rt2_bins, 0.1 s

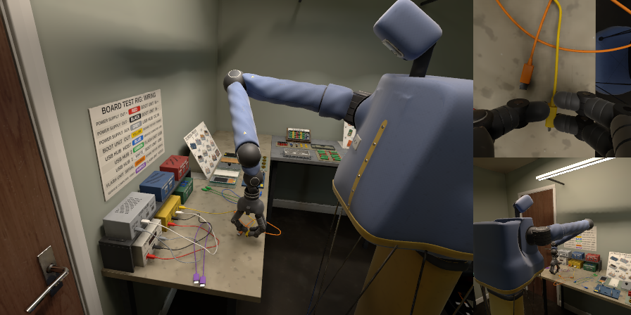R 499 -79 44, 0 0 -100, -97 23 0, 4, tips 0 -14 159, 15 11 160, -15 13 160. Base. Camera 531 771 739, 4 -92 -38, -100 -6 5

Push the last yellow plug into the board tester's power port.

0 130 119 141 128 128 122 255 128 129 127 128 127 127 128 128 128 128 128 128
